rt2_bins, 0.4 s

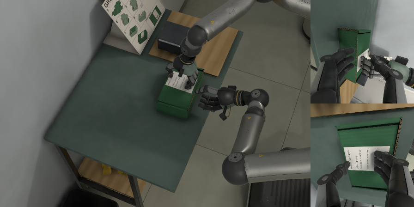R 671 -127 895, 18 -2 -98, -97 14 -18, 60, tips 0 -40 145, 23 37 147, 0 38 147, -23 37 147. L 570 -52 907, 91 -12 -41, 40 -6 91, 39, tips 0 29 145, 23 -28 147, 0 -28 147, -23 -28 146. Base. Camera 474 838 2371, 16 -48 -86, -97 -23 -5

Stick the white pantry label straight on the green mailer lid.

0 114 130 127 129 136 127 123 128 128 128 128 129 128 128 128 128 128 129 128 128 128 128 128 128 128 174 128 128 128 128 128 128 128 128 128 128 128 128 128 128 128
